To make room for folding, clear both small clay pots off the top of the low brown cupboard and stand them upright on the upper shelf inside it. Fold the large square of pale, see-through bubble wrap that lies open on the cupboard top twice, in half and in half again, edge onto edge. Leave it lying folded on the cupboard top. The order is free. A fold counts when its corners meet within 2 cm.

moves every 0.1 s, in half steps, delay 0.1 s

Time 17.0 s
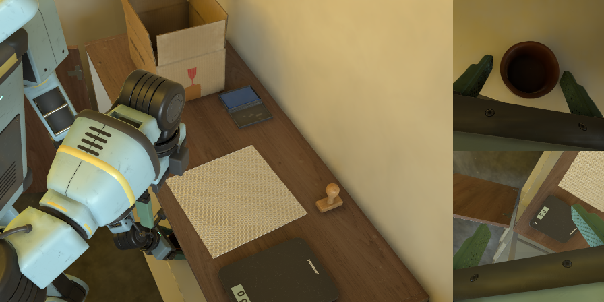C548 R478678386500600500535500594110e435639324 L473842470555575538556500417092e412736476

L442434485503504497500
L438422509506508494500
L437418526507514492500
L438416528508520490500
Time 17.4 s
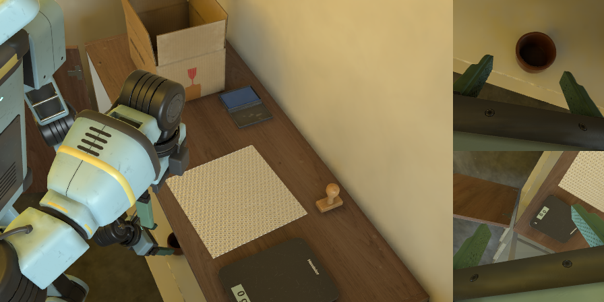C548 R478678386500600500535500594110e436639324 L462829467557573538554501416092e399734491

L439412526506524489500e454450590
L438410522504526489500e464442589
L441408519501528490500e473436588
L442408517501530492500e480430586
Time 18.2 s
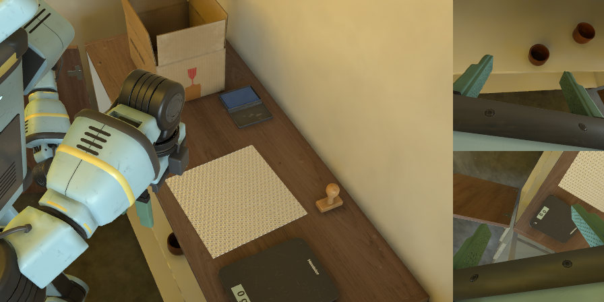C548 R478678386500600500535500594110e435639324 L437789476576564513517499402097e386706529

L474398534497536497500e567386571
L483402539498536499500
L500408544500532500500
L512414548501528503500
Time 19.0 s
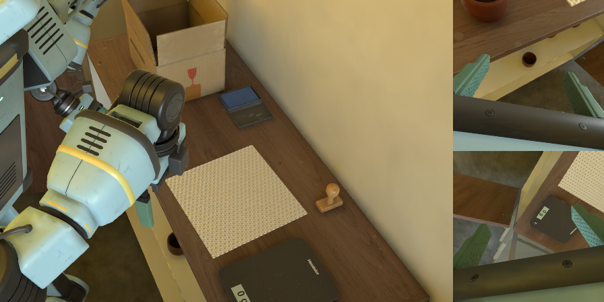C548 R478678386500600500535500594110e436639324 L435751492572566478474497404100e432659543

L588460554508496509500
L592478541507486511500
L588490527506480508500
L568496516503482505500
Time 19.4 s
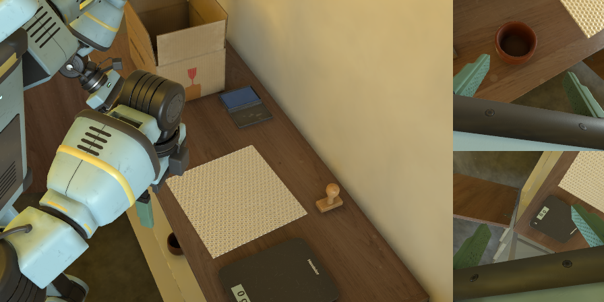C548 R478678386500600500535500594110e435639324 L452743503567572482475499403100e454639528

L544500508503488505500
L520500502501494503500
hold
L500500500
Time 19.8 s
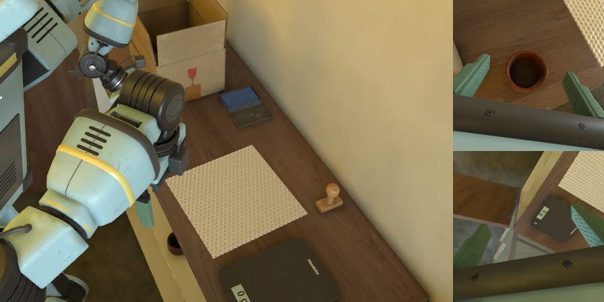C548 R478678386500600500535500594110e435639324 L462743505566575490485500401100e457633523

hold
L500504500
L503518499
L507532498
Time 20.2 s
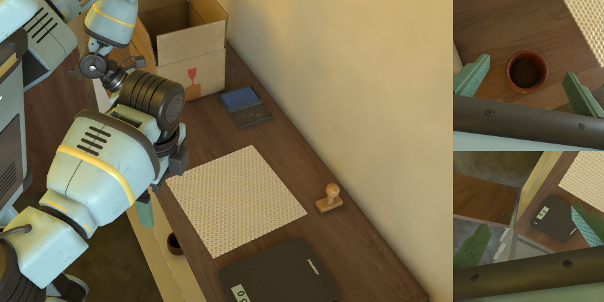C548 R478678386500600500535500594110e435639324 L462744505566574490485500401100e457633523

L509546499
L509552499
L509546499
L507534498
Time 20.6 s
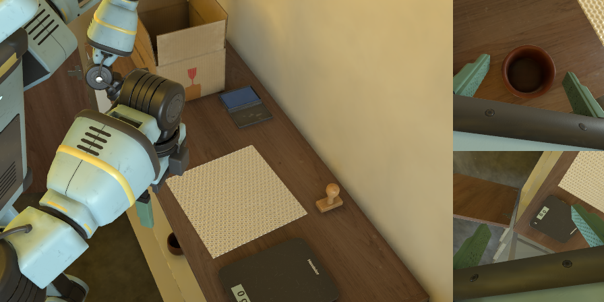C548 R478678386500600500535500593110e435639324 L464753504566574490485500401100e452641530

L503516499
hold
L500500500500500500460
L501500498500500500460
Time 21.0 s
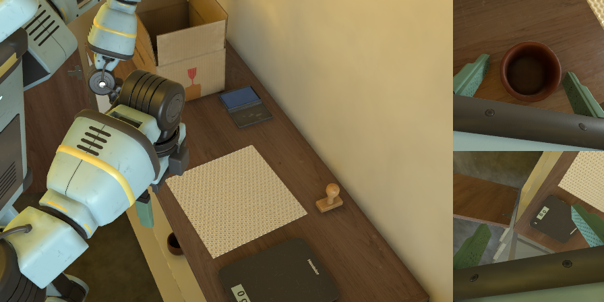C548 R478678386500600500535500594110e435639324 L465756504566574490485500401100e449645533

L500500500500500500460
L500500500500500500471
hold
hold
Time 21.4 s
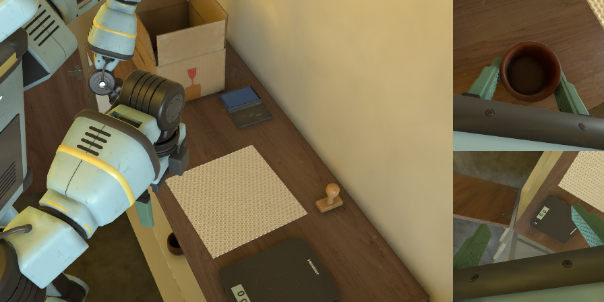C548 R478678386500600500535500593110e435639324 L465757504566574490485500401066e449645533

hold
L500490500e517490487
L500476500e524478478
L500468500
L501466498
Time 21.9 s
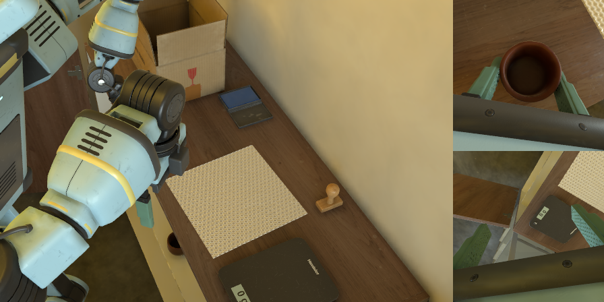C548 R478678386500600500535500594110e435639324 L465753504566574490485500401066e452643531

L500476500
hold
hold
L484498497500502500500
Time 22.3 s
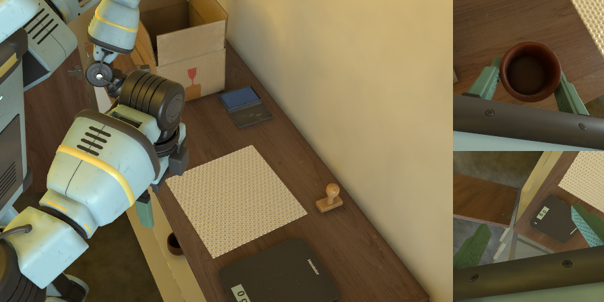C548 R478678386500600500535500594110e435639324 L465749504566574490485500401066e454638528

L462498494500506500500
L434496489500508500500e486524517
L412498486500510500500e477536526
L398506483500510500500e456556538
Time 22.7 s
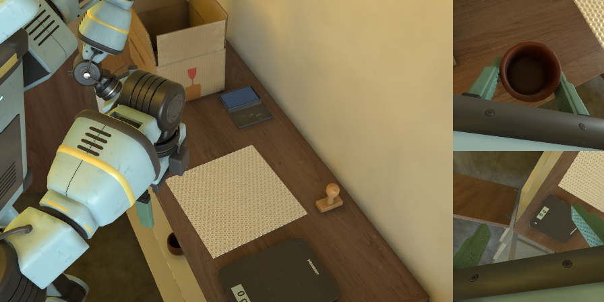C548 R478678386500600500535500593110e435639324 L455749502566574487481500402066e452641530

L394516482e433566552
L400540484498496499500
L418564488498486499500
L452588493500478500500
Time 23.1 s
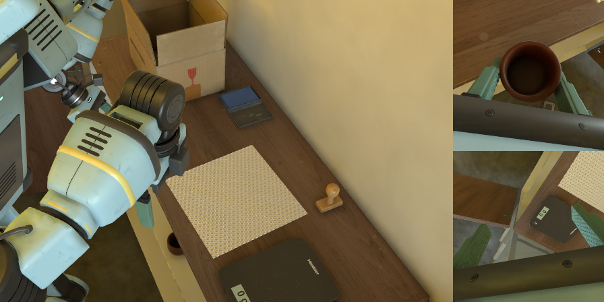C548 R478678386500600500535500593110e436639324 L433755499566574487480500402066e438655540

L484604499499474502500
L508610502499472502500
L524608504499474502500
L534606505499478502500
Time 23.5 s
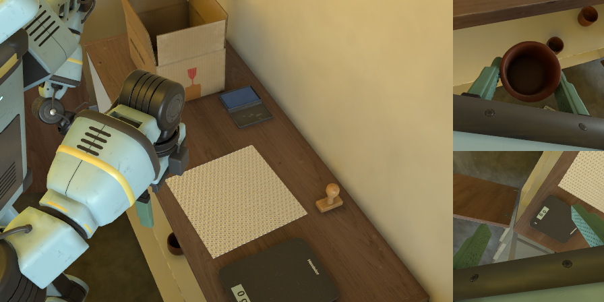C548 R478678386500600500535500594110e436639324 L431778499567574500500500400066e411674546

L539604509499480502500
L544602508500482500500
L546600509500484500500
L546600509499484502500
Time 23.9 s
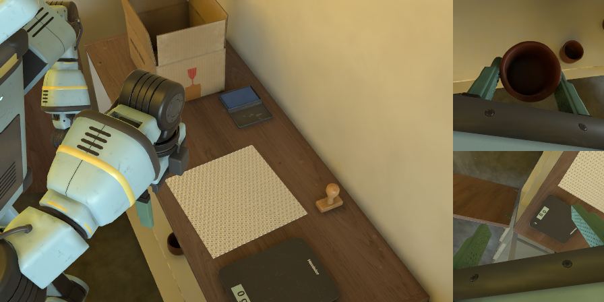C548 R478678386500600500535500594110e435639324 L440800501567574510514500401066e399693539

L547600511499484502500e499578445
L548598514500486500500e508576437
L547598518500486500500e512574432
L544592521502486501500
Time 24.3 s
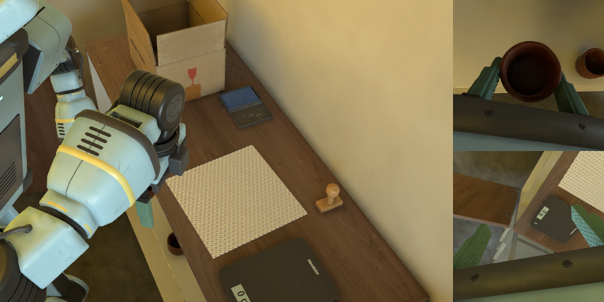C548 R478678386500600500535500594110e435639324 L451822504565574517525500403066e398710527

L539586523502486501500
L532570519500490500500
L517560512499494502500
L506544508
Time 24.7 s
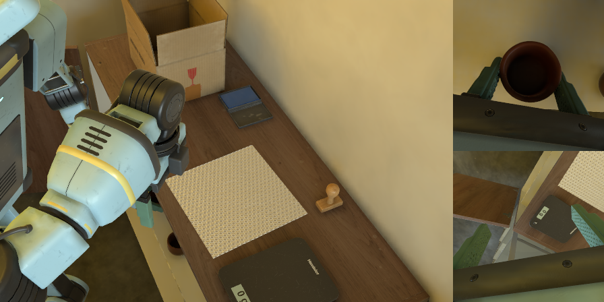C548 R478678386500600500535500593110e436639324 L458839507563574522533500406066e402724510

L503528503
L499514502
hold
hold
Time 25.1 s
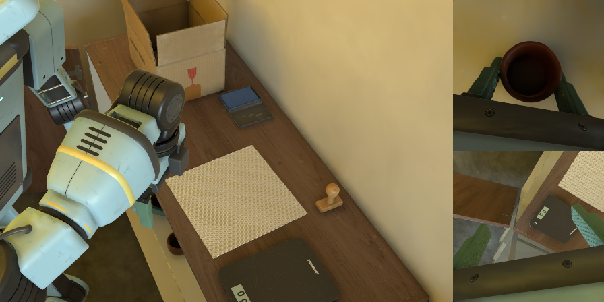C548 R478678386500600500535500594110e436639324 L459844508563574523534500406066e405729502

hold
R502502501500502500460 L497504501500500500526
R504506501504506501460 L496502501
R504510501506510502460 L486492498499500502500
R506512502507514504471 L475476492
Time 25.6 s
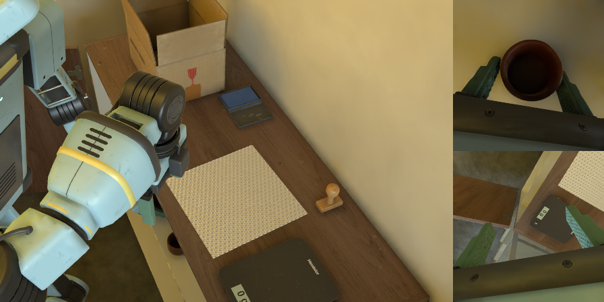C548 R478679386500600501537499593089e436640323 L458845508563574523534500406081e405729501

R506518502511518506500 L456458486
R506522502513520506500 L444442477
R508522501513522506500 L444432467496504507500e469446574
R510522501513522506500 L450428454491510516500
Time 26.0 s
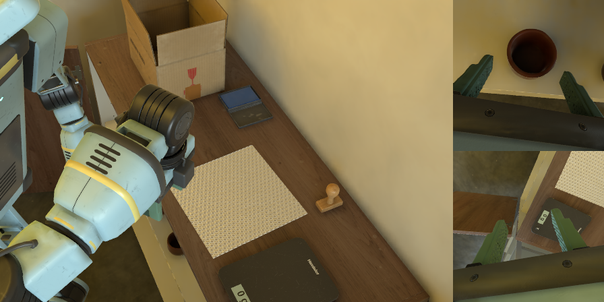C548 R479682386496600508549494587060e436643322 L450837505563575523534500406092e397723512

R510522501515522505500 L458424442486512523500
R510522501515522505500 L463422433485512527500
R508520501513522506500 L471420427485512527500
R510522503513522506500 L476420427486510525500e543450542
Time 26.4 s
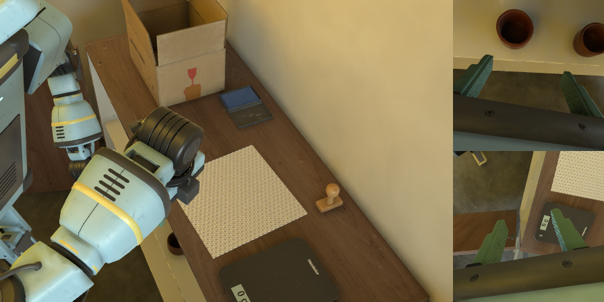C548 R481687387494598520563488577060e435649319 L441820493552585511527496404092e397710527

R510522503515522507500 L484418425486508523500e549458531
R510522503515522507500 L491418425487508521500e545464523
R510522501515522507500 L498418423487508519500e542474514
R510522501513522506500 L502420425488506517500e542482507
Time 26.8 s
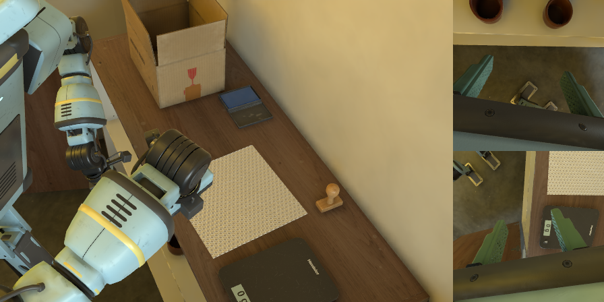C548 R483691387494595530575485564060e434654316 L438803477537593499522490403092e406701534

R512522502513524506500 L510420425490506518500
R512522502515524507500 L516422425491506516512
R510522501515522507500 L524422426491506514500
R510520501513522504500 L530424428493506515500
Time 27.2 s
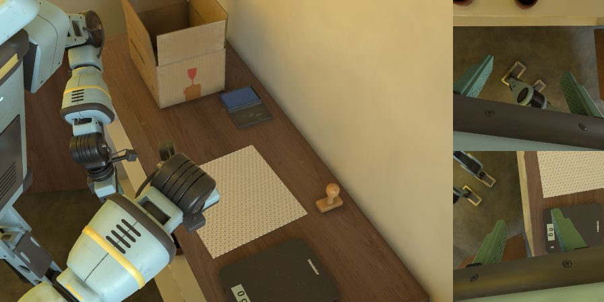C548 R486696388495591541586483548060e433660313 L439786461525596490519485403092e415698535

R511520504513522504500 L538426430493506515500
R512522502515522507500 L543426434494504513500
R513522500515522507500 L550428438496502511500
R511520499513522506500 L559430443497502510500
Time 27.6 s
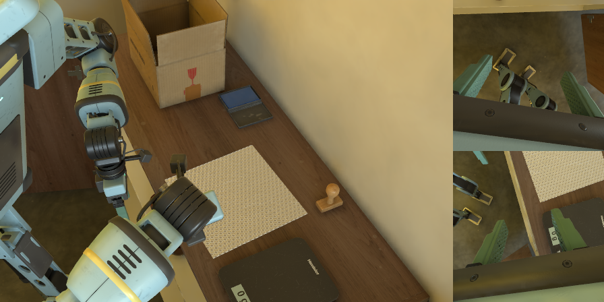C548 R488701388499586550593483532060e431666311 L447769446515598485517482403101e423703529

R510520501513522506500 L567432450499502510500e564518452
R512522502515524507500 L573434459501502509500
R513522500515524507500 L580438469501498509500
R513522500513522506500 L585440477502496507500
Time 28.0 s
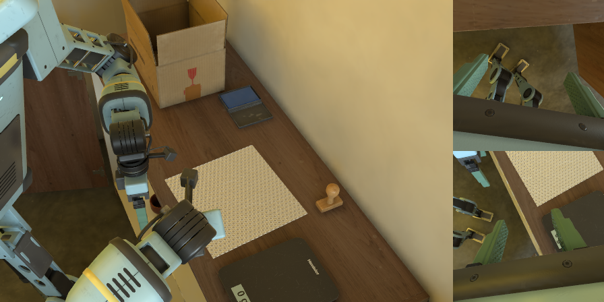C548 R491705388504581559598485513060e429671308 L461754435508598484517483403104e436708519

R513520500513522504500 L591444492504494506500
R512520502515522507500 L596448504507492504500
R513520500515522507500 L596452517507488504500
R513520500513522506500 L596456529507484504500e549462487
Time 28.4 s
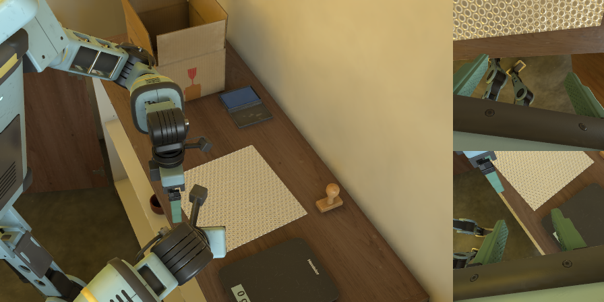C548 R493710388510575566599490496060e426677306 L480742433503599487522487403104e449706510

R513520500513522506500 L592460541510480503500e546448500
R513520500513522504500 L591464551512478502500e540444505
R511518499511520504500 L582470557510478501500e531446508
R508516501511516506500 L572474557510478503500e523460506
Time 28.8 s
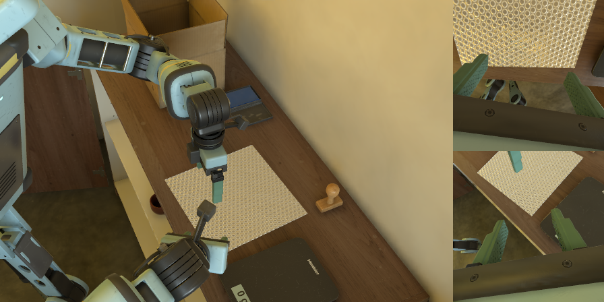C548 R496714388519569570598496478060e423682305 L500733441501600494535494407104e459696508

R506510500507512504500 L555480545508482502500e516474501
R504508499506508502500 L536488533506488502500e512480502
R504502499 L520492517503494499500e505484504
hold
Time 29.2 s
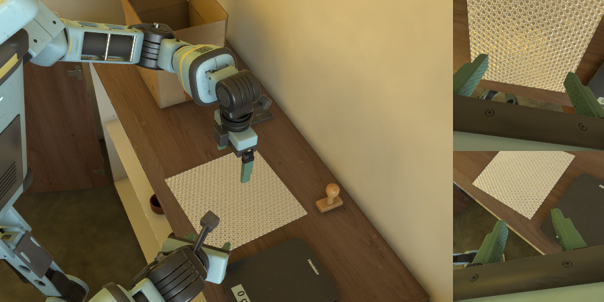C548 R498717388524565572595500469060e422685304 L511728451499600499547500412104e463689509

R500500500
hold
hold
L500500500
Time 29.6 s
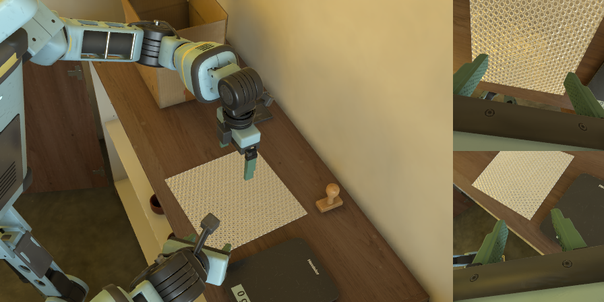C548 R498717388524565573595500469060e421685305 L512728452500600500548500412104e463689509

R500508500499500502500 L499508502502500501500e501512496
R497528501e503532497 L497528501501500503500e501542492
R497548501501500503500e506562494 L496548499501500504500e501570490
R500548500e508572490 L498548499e503580491
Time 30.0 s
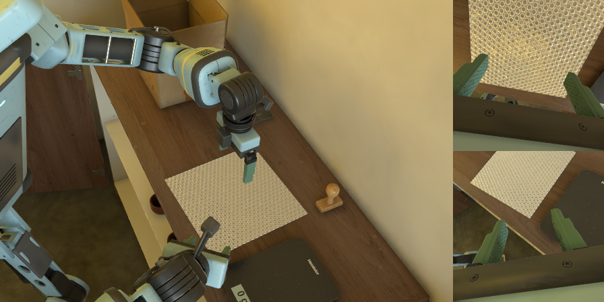C548 R497722388523565572595501469060e422688304 L512732452498600500548501412104e462692509

R503530499e510562489 L503532499499500497500e505576491
R503510499499500497500e509542492 L504512499499500496500e504558489
R502496501499500497500e505520497 L504496499499500496500e502532488
R502490501e500502500
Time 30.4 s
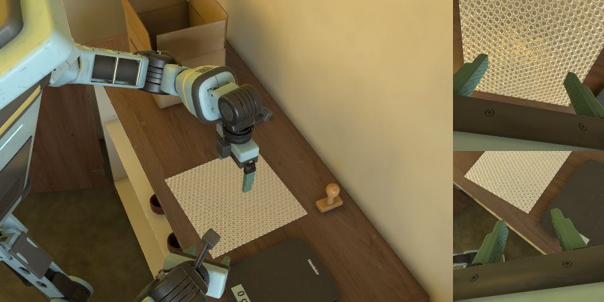C548 R498728388523565573595501469060e423701302 L512738452500600500548500412104e463708506

hold
R500504500500500500500
hold
hold
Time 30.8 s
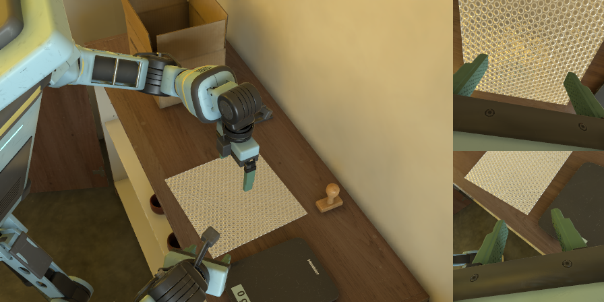C548 R498727388524565572595500469060e424702303 L512738452500600500548500412104e463709506

Le506478513
Le510458527
Le512450529
Le511450525
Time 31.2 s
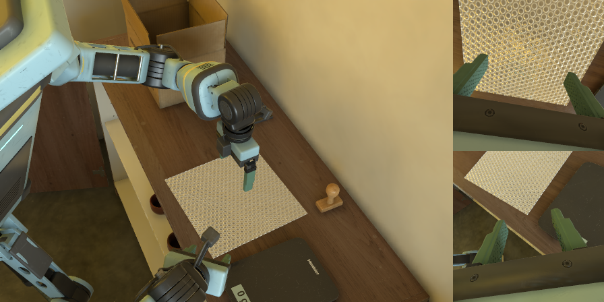C548 R498727388524565572595500469060e424702303 L512738452500600500548500412104e464705508

Le510452522
Le509454518
Le510456516
Le508456513
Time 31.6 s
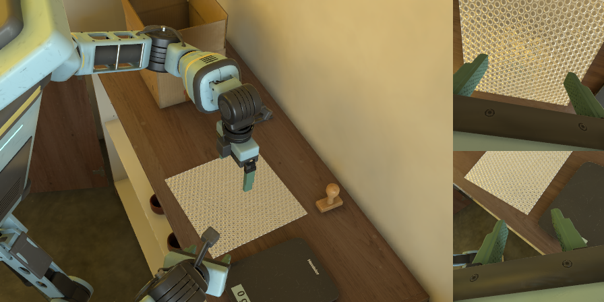C548 R498727388524565572595500469060e424702303 L512738452500600500548500412104e466695513

L499500502e507458511
Le508458509
L499502502e506462506
Le507464504
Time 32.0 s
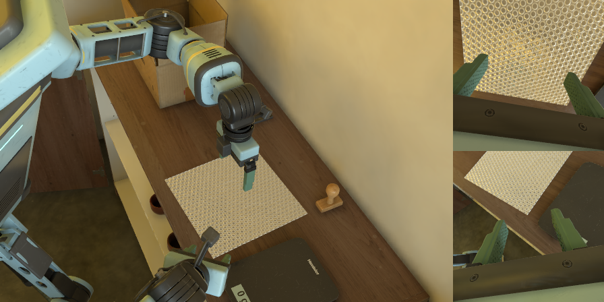C548 R498727388524565572595500469060e424702303 L512738452500600500548500412104e468685515

Le508462502
Le508462501
Le506464500
Le504466499
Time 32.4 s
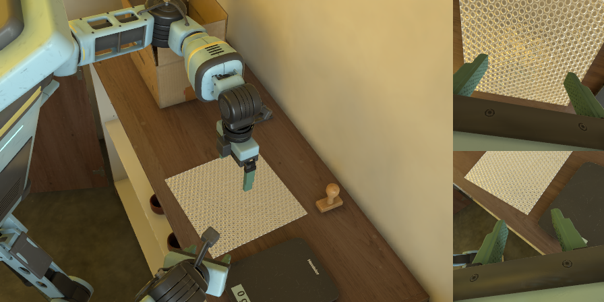C548 R498727388524565572595500469060e424702303 L512738452500600500548500412104e469677516

Le505466497
Le505466497
Le505466497
Le506464496
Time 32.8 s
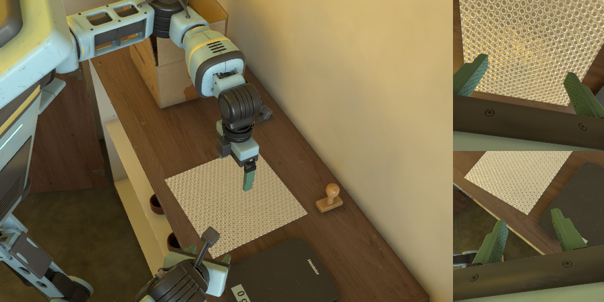C548 R498727388524565572595500469060e423701303 L512738452500600500547500412104e470670516

Le506464494
Le504464493
Le505466491
L502500501500498500500e506460487
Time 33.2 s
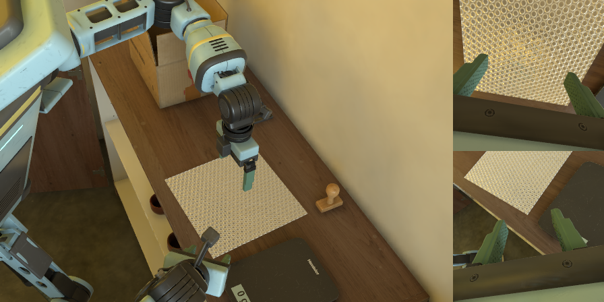C548 R498727388524565572595500469060e424702303 L512738452500600500547499412104e472662515

L499502502e507462485
Le505458485
Le506458481
Le506464483
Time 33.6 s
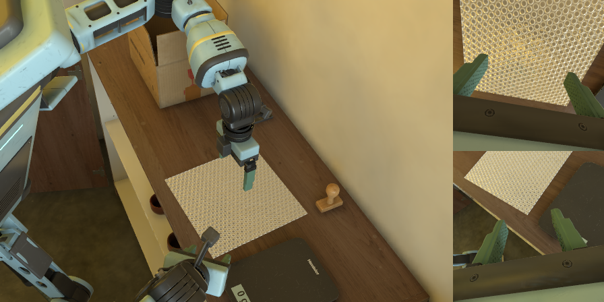C548 R498727388524565572595500469060e424702303 L512738452500600500548500412104e473654512

hold
hold
L499500502
hold
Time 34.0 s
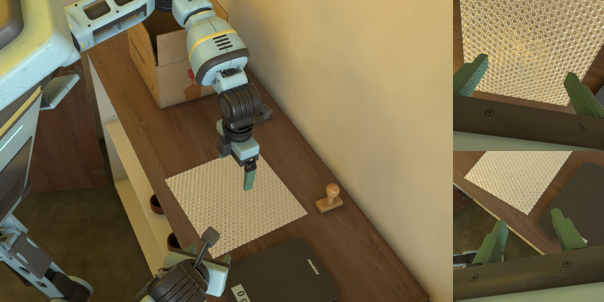C548 R498727388524565572595500469060e424702303 L512738452500600500548500412104e473649510

L500500500
L501506498
L501518496e506516496
L502536494e511534493
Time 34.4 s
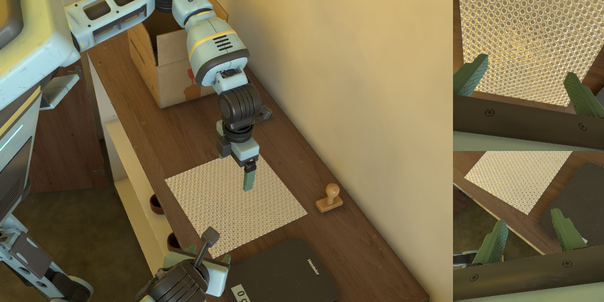C548 R498727388524565572595500469060e424702303 L512739452500600500548500412104e473650510

L505556491502500501500e513548492
L503568490e514558490
L502570494e511560491
L501560496e506548496
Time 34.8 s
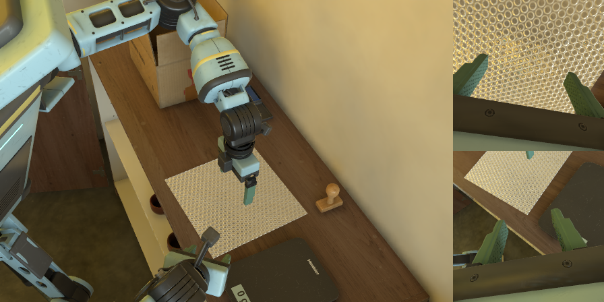C548 R498727388524565572595500469060e423701303 L513751450499600501548501412104e476659508

L501542498
L500526500
hold
hold
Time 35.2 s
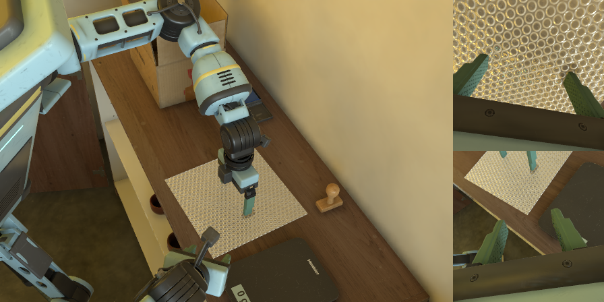C548 R498727388524565572595500469060e424702302 L514759450500600500548500412103e477666506

hold
L497506501
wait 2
L499506502501500503490
L497506501501500503490
